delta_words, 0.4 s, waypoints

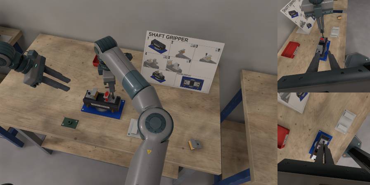R -105 747 521, 0 100 0, 10 0 -100, 5. L -299 689 499, 62 78 9, 14 0 -99, 35. Base. Camera 941, 2 83 56, 100 -3 0

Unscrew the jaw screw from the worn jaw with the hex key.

R right 0 ccw 57 close 5 B500500500
